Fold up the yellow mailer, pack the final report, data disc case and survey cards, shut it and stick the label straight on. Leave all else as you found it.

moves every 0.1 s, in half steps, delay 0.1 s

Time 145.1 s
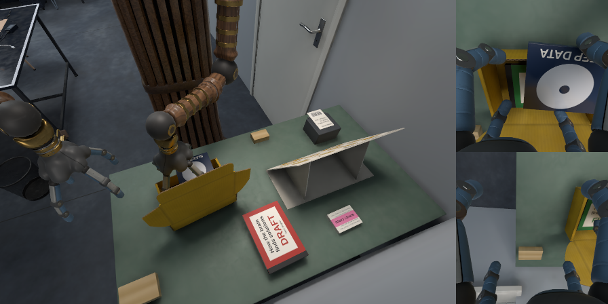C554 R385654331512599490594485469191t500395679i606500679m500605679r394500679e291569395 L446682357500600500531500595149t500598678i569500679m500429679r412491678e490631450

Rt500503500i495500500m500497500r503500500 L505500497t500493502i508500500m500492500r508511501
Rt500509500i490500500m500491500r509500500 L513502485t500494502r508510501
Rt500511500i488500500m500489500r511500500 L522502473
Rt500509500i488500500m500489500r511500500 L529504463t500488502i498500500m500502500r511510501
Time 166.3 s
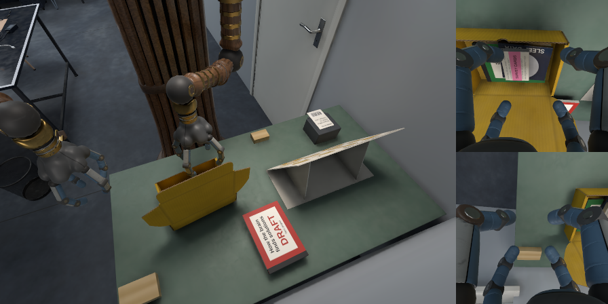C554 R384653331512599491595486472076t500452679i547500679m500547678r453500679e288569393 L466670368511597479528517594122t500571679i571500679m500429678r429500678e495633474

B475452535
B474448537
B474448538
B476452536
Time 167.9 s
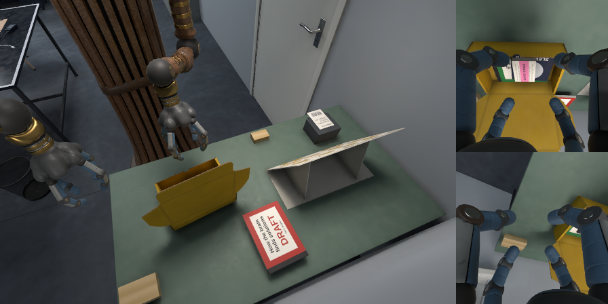C554 R385653329522596482598479506076t500452679i547500679m500547678r453500679e268573365 L457664377517593469534524591097t500558679i559500679m500441678r441500678e448633497

R594492497476482489500 L591468469483540486500t500499500i497500500m500502500r502500500
R594492497475482488500 L591468469483540486500t500494499i490500498m500510498r509500498
R593492496475482488500 L591468470483540486500t500497500i497500500m500503500r503500500
R593492496475482488500 L591468467483538486500m500504501
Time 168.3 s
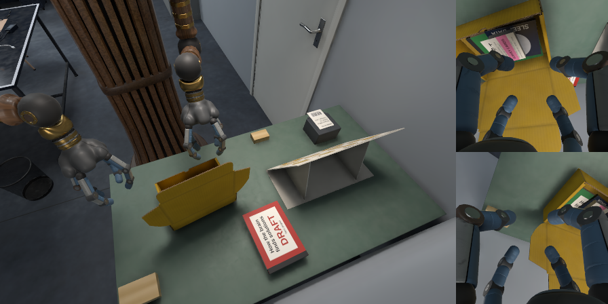C554 R406651327532589469594474523076t500452679i547500679m500547678r453500679e279579361 L477657369515587453562529573080t500550678i549500678m500451678r450500678e449633498

R590494487476484489500 L590470464485536487500t500499500i498500500m500502500r502500500
R588494479478486490500 L586474459485534489500t500492498i488500497m500512497r511500497
R571498465483490493500 L572484451489524491500t500499500i499500500m500502500r501500500
R553500457491494495500 L555492449494512494500t500502501i503500501m500497501r498500501
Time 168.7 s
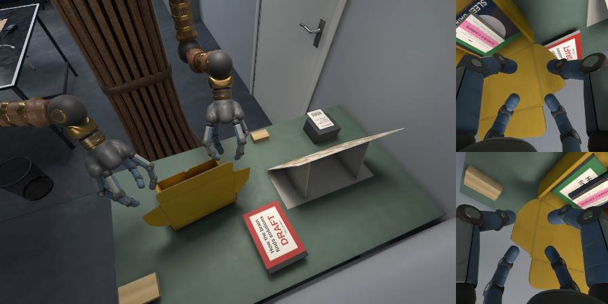C554 R426650323543581460588472538076t500452679i547500679m500547678r453500679e291585357 L495651360508581441581529550066t500544678i542500677m500458677r456500677e450633491

R534500457 L536498454497504498500i506500502m500494502r495500502
R519500467 L520500465
R508498482 L507498483498500499500
R502496497498500499500
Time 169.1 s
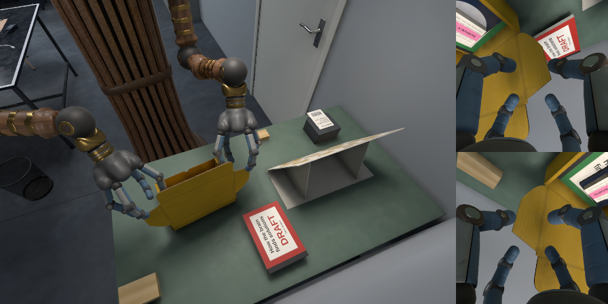C554 R433651314544580459587472540076t500452679i547500679m500547678r453500679e298585353 L502651350506579440584529547075t500548679i547500679m500453679r452500678e451633479

L500498504
R500498504
R499504502 L501504503
R497522501 L501522503
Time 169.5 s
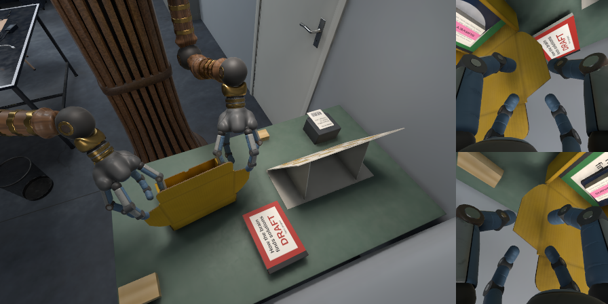C554 R433650314545580459587472540076t500452679i547500679m500547678r453500679e298585353 L502650350507579439584529546075t500548679i547500679m500453679r452500678e451632478

R496538502 L501538503502500501500
R497540505 L501542503
R500534504503502499500 L498534503499498502500
R504526509508514493500e510524515 L494524503498486511500
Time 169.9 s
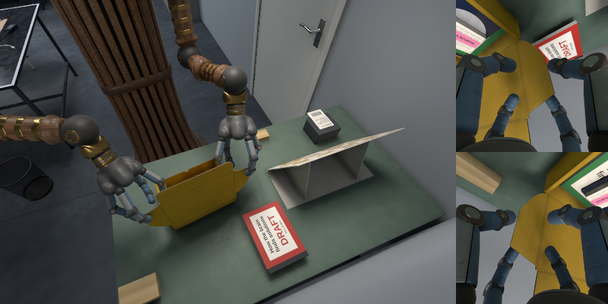C554 R432658314545580459587472540076t500452679i547500679m500547678r453500679e298588355 L503658350506580440584529547075t500548679i547500679m500453679r452500678e451633480

R507516511515528486500e511542534 L487514502498472520500
R510502519524542479500e513566558 L481502505496458530500
R510490527529554473500e517578574 L476492509495446541500
R510482531531560470500 L472484512495442545500
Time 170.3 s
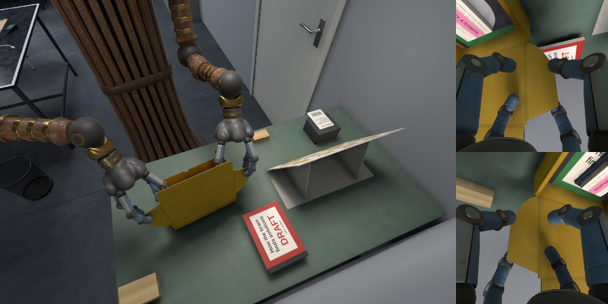C554 R434661317545580460589457513076t500452679i547500679m500547678r452500679e300597363 L499661350507580440563543565075t500548679i547500679m500453679r452500679e450633483

R513482533531558470500 L469482510496442544500
R514484536527550477500 L466484511497450537500
R515486538522540482500m498502501 L463488511496460530500m497497501r504501499
R518490540511526488500m498503501r506498499 L459490511498474520500m496496501r507501499
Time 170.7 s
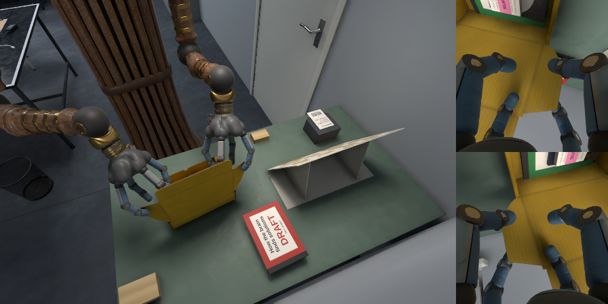C554 R436658324544580460575442467074t500452679i547500679m502545678r447501680e305613381 L492658352507580440518558579073t500548679i547500679m502455678r447499680e450633486

R523494543506512494500m497504501r508499498 L454494508498488511500r509501498
R531498543502504497500r510500498 L449498501m498496501r511500498
R532500537m499503501r511501497 L453500494r512499498
R513500514m500501500r512503497 L486500496m501500500r513497497
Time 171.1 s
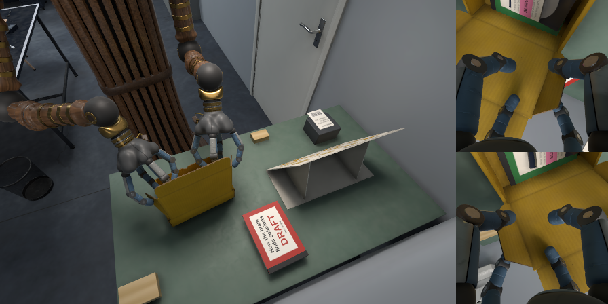C554 R441657332545580459568440457077t500452679i547500679m499548679r447497680e311619389 L483657353507580440506560580077t500548679i547500679m498451679r447503680e449633490

R485500489m501499500r512503497 L521498503r512497497
R474490473498494503500r510504498 L537488503501504498500r509497498
R478474471495492504500 L538474501500506496500r506497499
R485454478496494502500r505503499 L528454500500506496500m500501500r504497499
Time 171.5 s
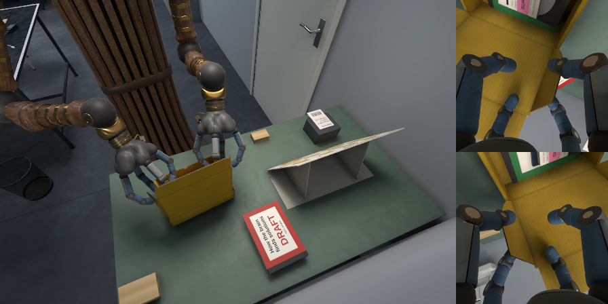C554 R438655328544580459570441459077t500452679i547500679m500548679r456500678e310618388 L488655353507580440508559580076t500548679i547500679m500452679r457501678e449633489

R492442486498496503500r503502499 L517444498500506496500r502498500
R496460495r501501500 L509460501r500499500
R498486499r496499501 L505486503500500500500r496501501
R502498501498500499500r494498502 Lr494501501
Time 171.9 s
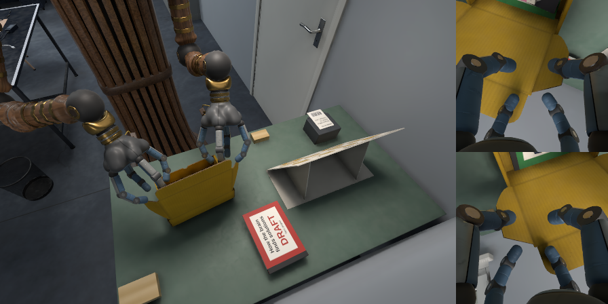C554 R437647325544580460572442462076t500452679i547500679m500548679r459502677e309615382 L491647353506580440512559580075t500548679i547500679m500453679r459498678e450633483

Rr494498501 Lr494501501
hold
hold
hold
R496474507500498504500t500505500i494500500m500494500r505500500 L511498513502510501500t500498499i498500499m500503499r502501499
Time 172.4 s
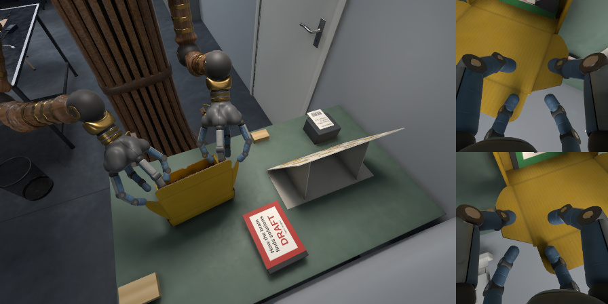C554 R437647325544580459571441462076t500452679i547500679m500548679r453500679e309615382 L491647353506580440511559580075t500548679i547500679m500452679r453499679e450633483

R496446511498498508500t500511500i489500500m500488500r511500500 L525496528502524504500t500493498i491500497m500510497r509501497
R496424514497496510500t500512500i488500500m500487500r511500500 L538494538503534506500t500499500i499500500m500502500r501500500
R500414516496496511500t500512500i488500500m500487500r512500500e526468439 L544496544503538506500t500495499i492500498m500508498r508500498
R515416511494494515500t500502500i497500499m500496499r503500500 L542496543503540506500t500501501i503500502m500497501r498500502
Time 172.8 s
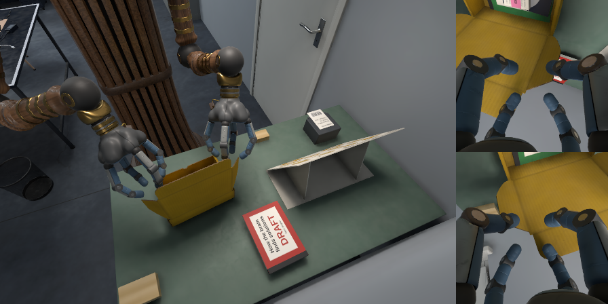C554 R436637327542581459575444465057t500461679i539500679m500538679r461500679e311613377 L495646358496581441522558578065t500543678i542500677m500458678r458500677e451633481

R531424506493494519500t500501500i499500500m500498500 L541496537503540506500i502500501
R554448499493494519500t500504500i496500500m500497500r504500500 L541502526505540507500t500502501
R576476493493492517500t500505500i496500500m500496500 L543508513505540507500e528482415
R583494488493494517500t500505500i495500500 L542514494505538507500r499500500
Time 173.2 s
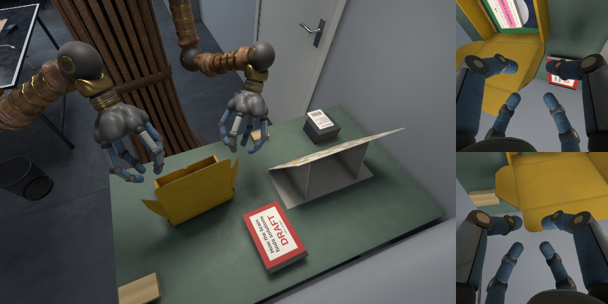C554 R442621328533584457583453470047t500466679i534500679m500533679r465500679e324603361 L503646365475581447542558570068t500544679i544500679m500456678r456500679e455631471

R579498488494494515500t500504498i493500497m500492497r506500497e591452451 L540526463504538505500
R566500490495494513500t500511495i484500493m500483493r516500493 L537532443504534505500
R551502492495496509500t500500501i500500501m500501500r501500500 L527532437503526502500
R533500496497498505500t500497502 L518526445504518500500
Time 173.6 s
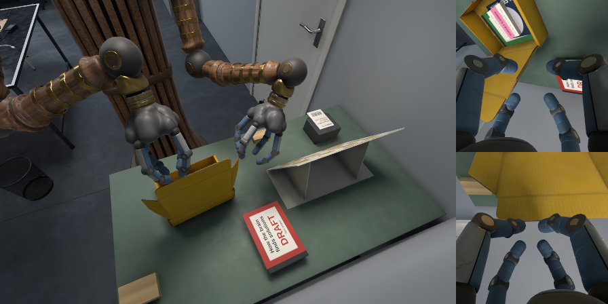C554 R459621325524586455589462476030t500474677i525500676m500524676r474500676e343593350 L512652359456580459557560557069t500544679i545500679m500456678r455500679e464624451

L512520459503512499500
R499498502i504500501 L508512474501508498500
R496500502 L502504489
Rr499500501
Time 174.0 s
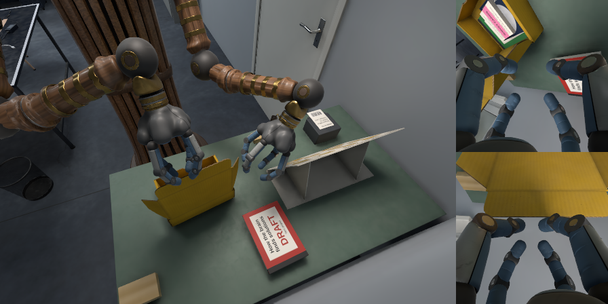C554 R464621324522586454591464477038t500471679i528500679m500529678r472500678e349591348 L516657349451580466562560551069t500544679i545500679m500456678r455500679e471618440

hold
hold
hold
hold
R495500501 L496498500
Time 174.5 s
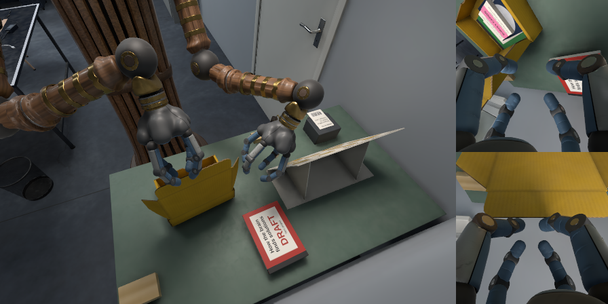C554 R464621324523586454590464477039t500471679i529500679m500529678r470500679e348591349 L516657349452581466563559551069t500544679i545500679m500456678r455500679e471618440

hold
hold
hold
R492518509498498499500
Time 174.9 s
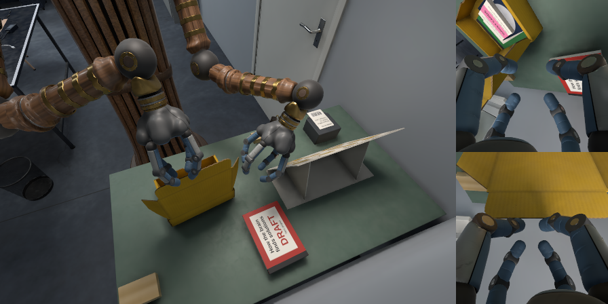C554 R463622324523586454590464477039t500471679i529500679m500529678r470500679e348592349 L515657349452581466563559551069t500544679i545500679m500456678r455500679e471618440

R487538518497496498500
R489542515497498498500 L497498501
R493536508
R498526503
